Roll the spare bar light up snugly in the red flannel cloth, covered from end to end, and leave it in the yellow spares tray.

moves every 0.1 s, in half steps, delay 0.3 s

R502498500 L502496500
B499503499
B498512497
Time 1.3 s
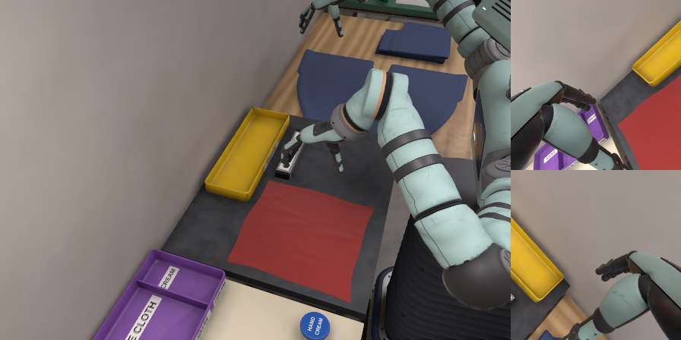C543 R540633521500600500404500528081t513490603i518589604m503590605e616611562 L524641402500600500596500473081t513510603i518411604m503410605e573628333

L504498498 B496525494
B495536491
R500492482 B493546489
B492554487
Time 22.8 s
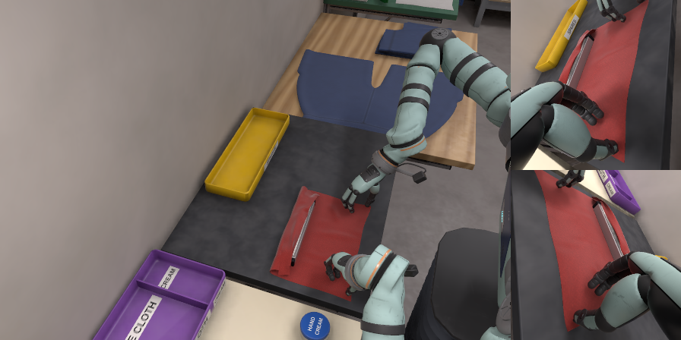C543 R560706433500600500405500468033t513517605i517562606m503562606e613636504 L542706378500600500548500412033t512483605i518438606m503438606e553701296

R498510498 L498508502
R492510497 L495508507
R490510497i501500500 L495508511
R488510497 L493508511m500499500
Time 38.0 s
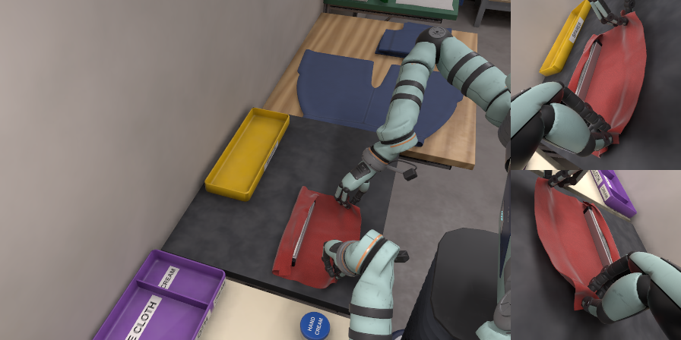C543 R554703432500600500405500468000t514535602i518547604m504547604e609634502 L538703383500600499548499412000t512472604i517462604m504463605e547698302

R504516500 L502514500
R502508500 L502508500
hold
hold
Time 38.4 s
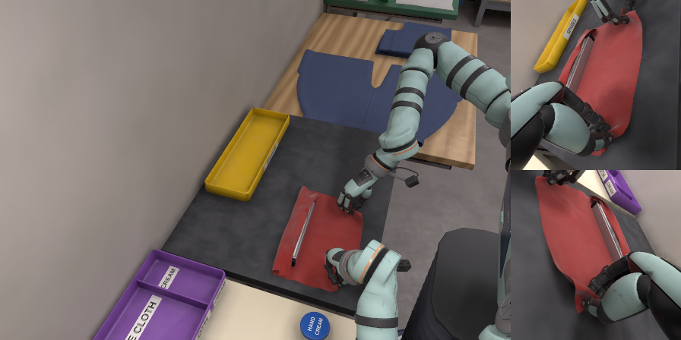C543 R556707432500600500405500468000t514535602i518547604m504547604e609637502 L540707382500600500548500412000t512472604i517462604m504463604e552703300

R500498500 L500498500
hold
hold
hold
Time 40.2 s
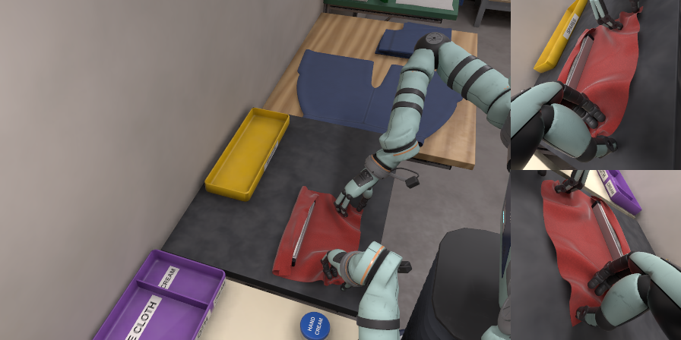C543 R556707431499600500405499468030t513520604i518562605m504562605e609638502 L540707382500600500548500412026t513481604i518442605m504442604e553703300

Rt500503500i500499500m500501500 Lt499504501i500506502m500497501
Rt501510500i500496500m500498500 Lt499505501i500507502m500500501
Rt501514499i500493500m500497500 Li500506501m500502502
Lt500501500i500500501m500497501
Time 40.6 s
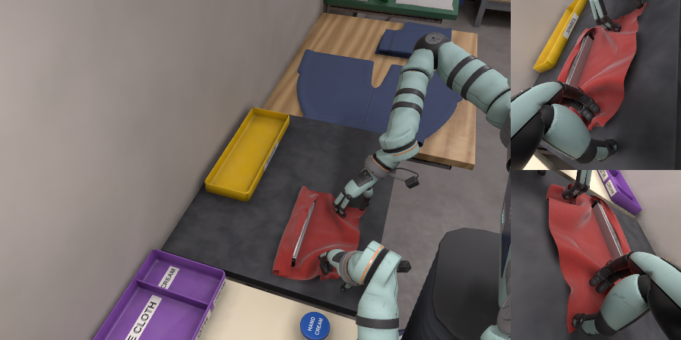C543 R556707431499600500405499468040t512513604i518565605m504565605e608638502 L540708382500600499548500412039t513482604i518431604m504430604e553703300

Rt501509499i500495500m500497500 Lt500495499i500502500m500500501
Rt500503500m500497500 Lt501489498i500505499m500502500
Rt500499500 Lt501489498i500506499m500503500
R504504502t499498501i500498500 L502504498t500492499i500506500m500504500
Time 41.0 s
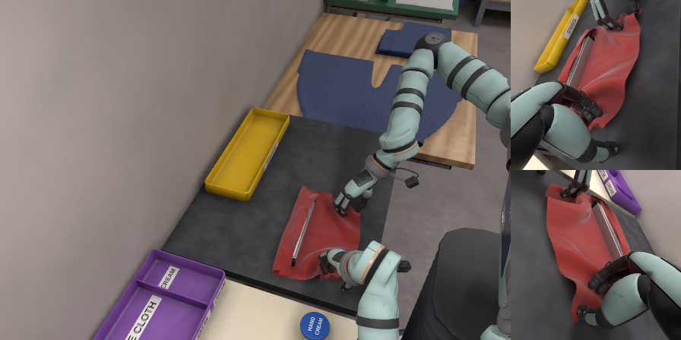C543 R556707432499600500405499468023t513526603i518561605m504562605e608638502 L540707382500600500548500412039t513484604i518435605m504431605e553704300

R506504501t499497501i500499500 L504504496t500495499i500505499m500504500
R508504501 L505504493t499510502i500498501m500505501
R508504503t500497501 L505504493
R508504503 L503504494m499503502
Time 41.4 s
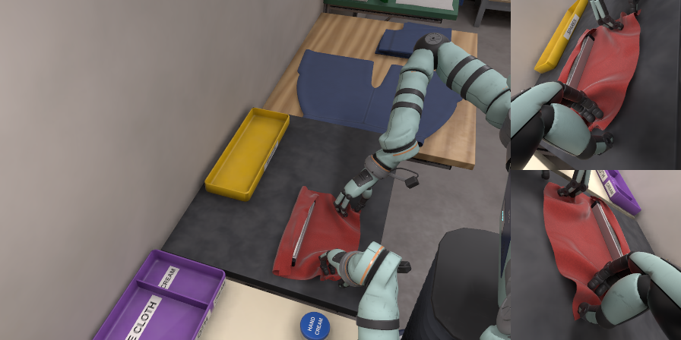C543 R556707432499600500405499468021t513526603i518560605m504560605e609638503 L540708382499600500548501412024t513473603i518439605m504434604e553704300

R508504503t500496501 L503504494t500507501i500497501
R508506501 L503504494
R506506501 L503506494t500504500
R506504501 L503506494t500503500m500500501
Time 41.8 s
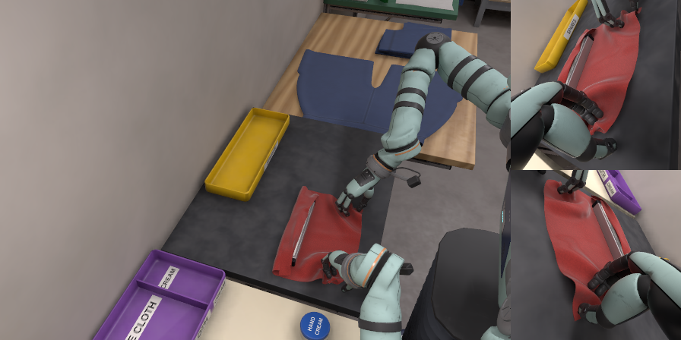C543 R557707432499600500405499468021t513526603i518560605m504560605e610638503 L540707381499600500548501412031t513481604i518437605m503439605e554704299

R508504503i500500501 L505506493i501501500m500499501
R506492501 L503492494t501500500i501502500
R504470500 L502470496t500498500
R492454499500502500500i500499499 L495454507m501499500
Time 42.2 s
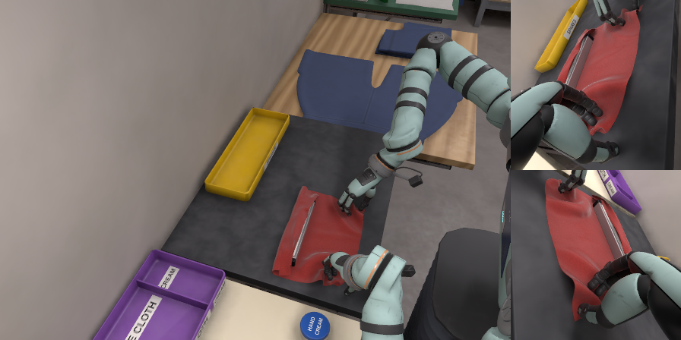C543 R558707432499600500405499468021t513526604i518560605m504560605e610638503 L541707380499600500548501412036t513486605i517435606m503439605e554703298

R477450496500504500500t500493500i500503499m500503500 L484450518500496500500i499501499m501500499e453462529
R459462494500508500500 L471462533500492500500e458474543
R441480492500510500500m500502501 L459478547500490500500e467486554
R431490491500512500500 L451490553500490500500e478496557
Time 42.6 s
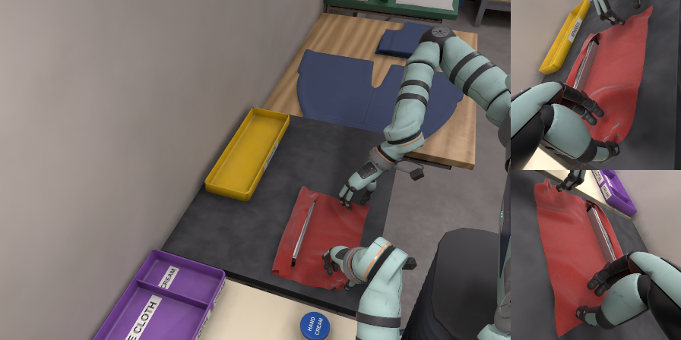C543 R557701433500600500405500469025t513522604i518559605m504560605e612634503 L540701381500600500549500413035t513485605i518437606m503438606e548698298

R427492492500512500500 L447494554502490502500e484500558
R429494491500512500500 L449494554502488502500e486500558
R431494491500512502500 L451494553502488502500e488498558
R441500492500510502500 L460500544500490502500e495504549
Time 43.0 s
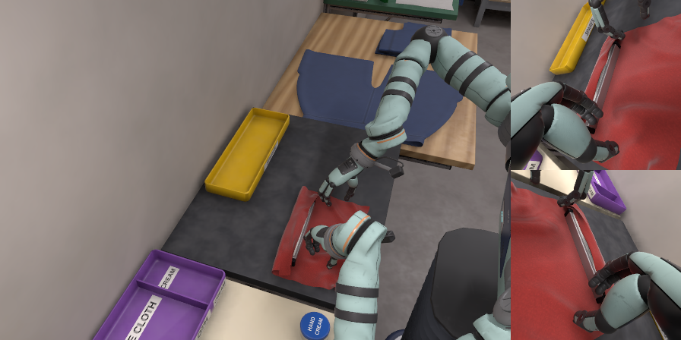C543 R544697431501600500403500477034t513516604i518563605m504563605e604631499 L530697391500600499555499416034t513484605i517438605m504438605e541694309

R461514494500506502500 L473514529500494502500
R482520498500504502500 L486520516502496502500
R494518499 L497518506
R504496498500500500500 L502496498500500500500
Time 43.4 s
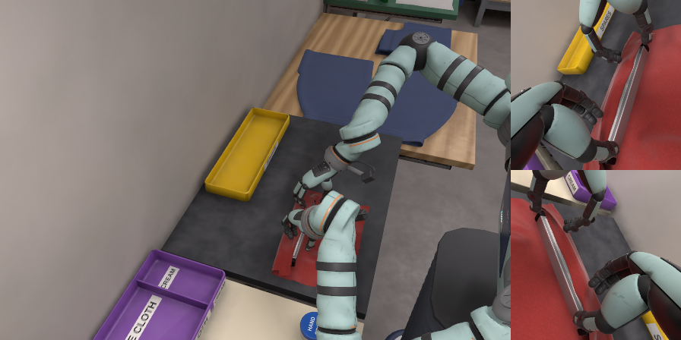C543 R529697429501600500401501484034t513516604i518563605m504562606e595632492 L520697401500600499561499421034t513484605i517437605m504438605e537693320

hold
hold
hold
hold
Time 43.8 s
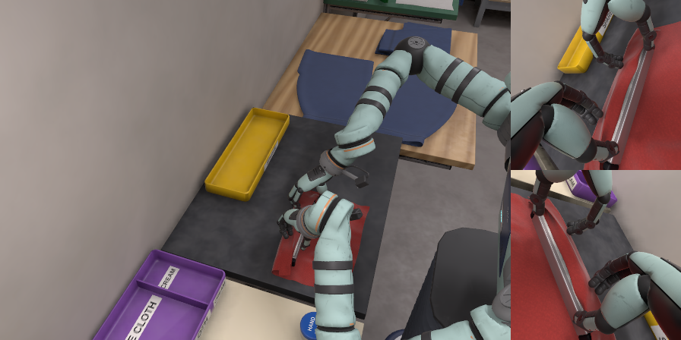C543 R528700429501600500401501485034t513516604i518563605m504562606e593634490 L518699402500600499562500422034t513484605i517437605m504438605e538694322

hold
R502498500 Le486476483
L504498500e468438463
Le461416458
L502496500e464410462
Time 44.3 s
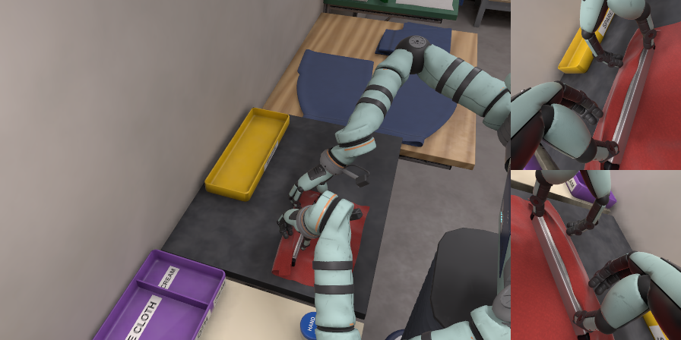C543 R528699429501600500401501485034t513516604i518563605m504562606e593634491 L518698402500600500562500422034t513484605i517437605m504438605e538694322

L502496500e471408469
Le477408476
Le482414484
Le489444493
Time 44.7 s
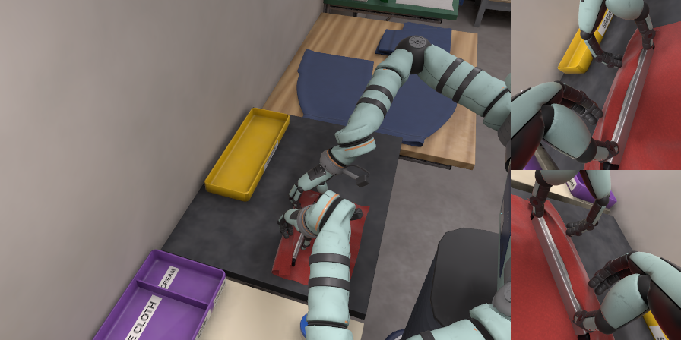C543 R528699429501600500401501485034t513516604i518563605m504562606e593634491 L518698402499600499562500422034t513484605i517437605m504438605e530677314

hold
hold
hold
R502502500 L502504500
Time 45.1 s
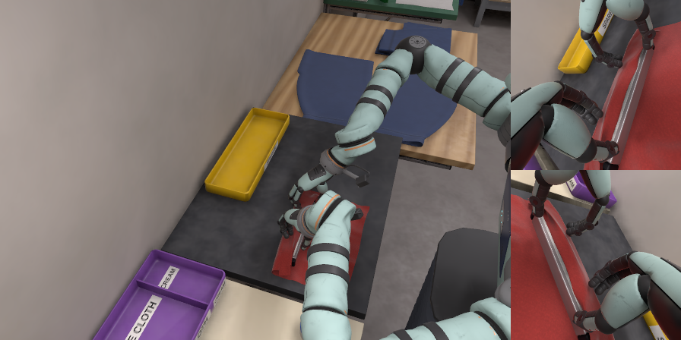C543 R528699429501600500401501485034t513516604i518563605m504562606e593634491 L518698402500600500562500422034t513484605i517437605m504438605e527660310

R502508500500500502500 L502510500
R502510500 L502512502
R502508500 L502510502
hold
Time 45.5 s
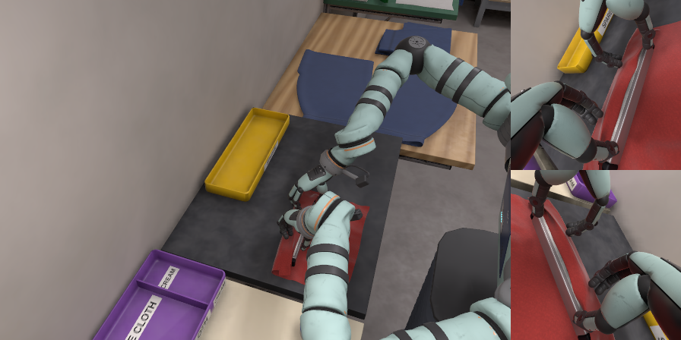C543 R528700429501600500401501485034t513516604i518563605m504562606e593634491 L518699402500600500562500422034t513484605i517437605m504438605e527660310

L504500500
hold
hold
hold
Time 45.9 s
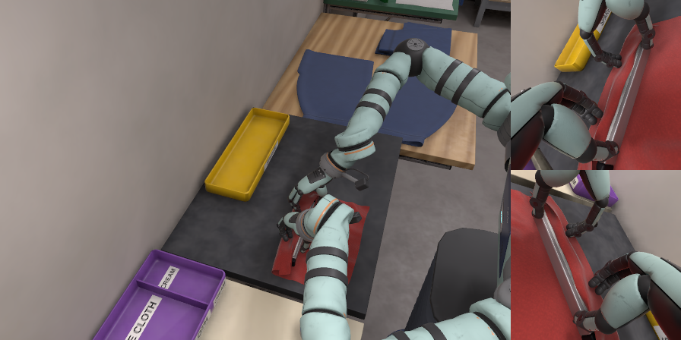C543 R528701429500600500401500485034t513516604i518563605m504562606e593635491 L518701403500600500562500422034t513484605i517437605m504438605e527662310

hold
hold
R502496502
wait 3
R502500500 L502500500
R504502498
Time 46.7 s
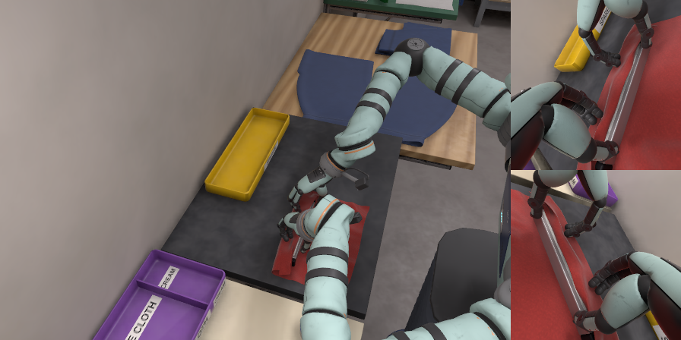C543 R528701429500600500401500485034t513516604i518563605m504562606e593635491 L518702403500600500562500422034t513484605i517437605m504438605e527662310

R510500495 L510500497
R515498494 L515500494m499499500
R519498494 L519500492
R517498494 L519500492
R512498497
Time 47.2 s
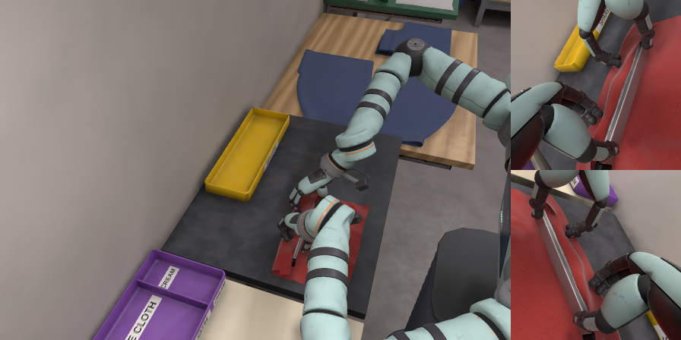C543 R528702429500600500401500485034t513516604i518563605m504562605e593635491 L519702403500600500562500422034t513484605i517438605m504438605e527662310

Li501500501
Rm500500499 L502498500
Lm501500501
hold
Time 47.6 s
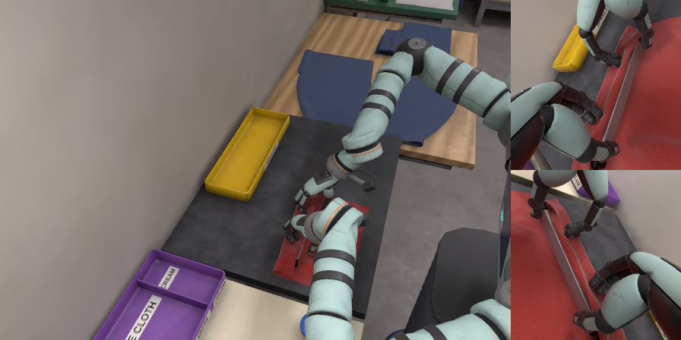C543 R532702428500600500401500485034t513516604i518563605m504563606e594635491 L522702401500600500562500422034t513484605i517437605m503437605e527662309

Le506530503
Le515568508
Le522590516
Le529598523
Li500500499e537600530
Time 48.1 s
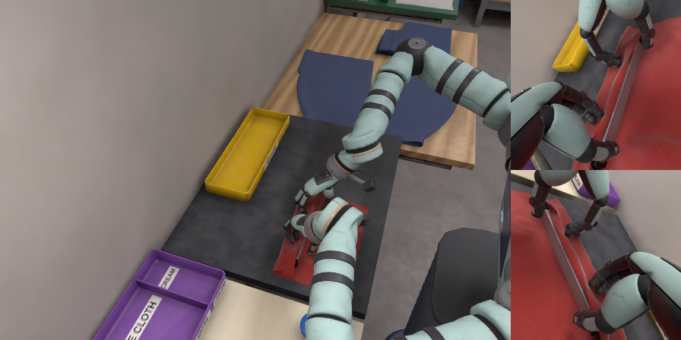C543 R532702428500600500401500485034t513516604i518563605m504562605e594635491 L522702401500600500562500422034t513484605i518438606m504437606e528664309

Li499500499e544598540
Lm499500500e549594549
Le556590558
R504498498 L502500500500498500500e559578562
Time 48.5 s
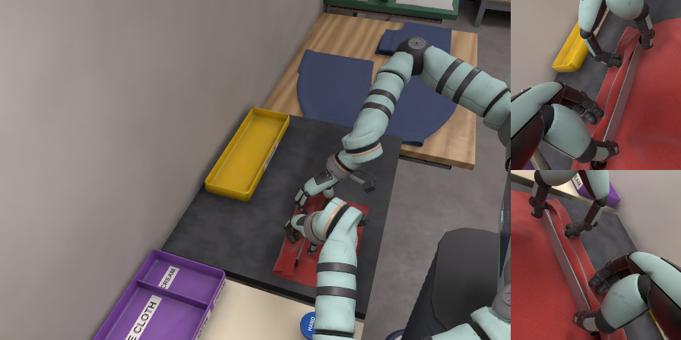C543 R532702428500600500401500485034t513516604i518563605m504562605e594635491 L522702401500600500562500421034t513484605i518438605m504437606e534684313

R500500500 L496498498500500500500
hold
hold
hold
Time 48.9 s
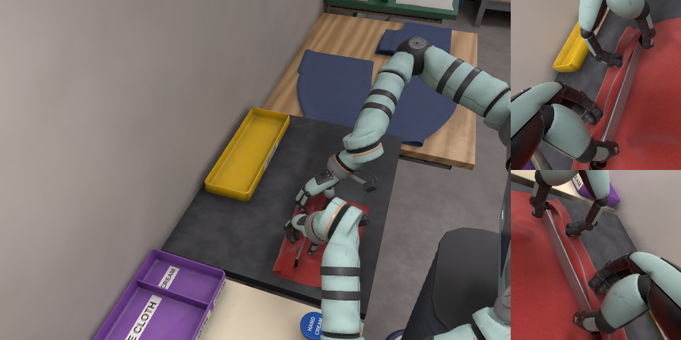C543 R532702428500600500401500485034t513516604i518563605m504562605e594635491 L522702401500600500562500421034t513484605i517438605m503437606e539694318

hold
Le491484491
Le471446473
R502496498 L502496498e458414462
Lm501500500e460404464
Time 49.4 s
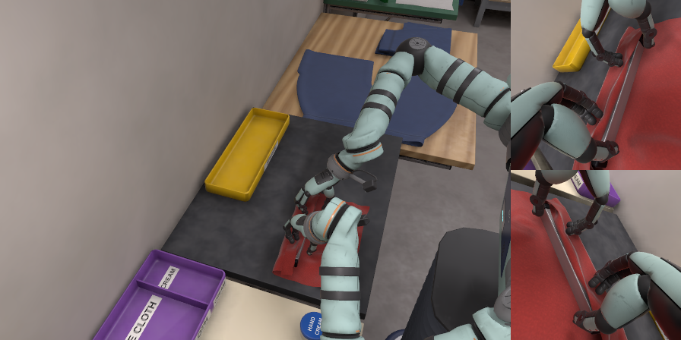C543 R532702428500600500401500485034t513516604i518563605m504562605e594635491 L522701401500600500562500421034t513484605i517438605m503437606e539694319

Rm500500501 Le467402473
Le474400481
Le481404488
Le485408495
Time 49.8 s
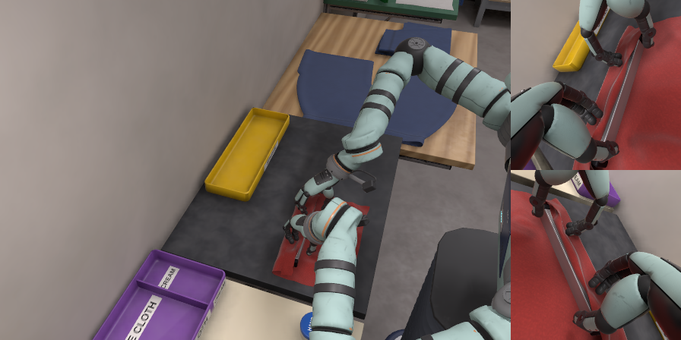C543 R532702428500600500401500485034t513516604i518563605m504562605e594635491 L522702401499600500562500421034t513484605i517438605m503437606e531679312

Le492436501
hold
hold
hold
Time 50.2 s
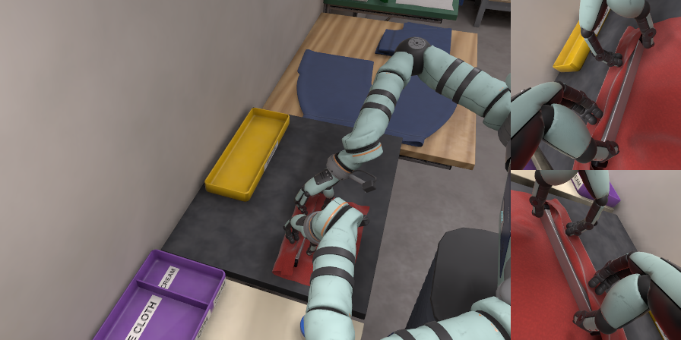C543 R532702428500600500401500485034t513516604i518563605m504562605e594635491 L522701401499600500562500421034t513484605i517438605m504437606e527657309

R510500495 L510498499
R515500492 L518500496500498500500
R519500492 L521500494
R521500492 L523498494
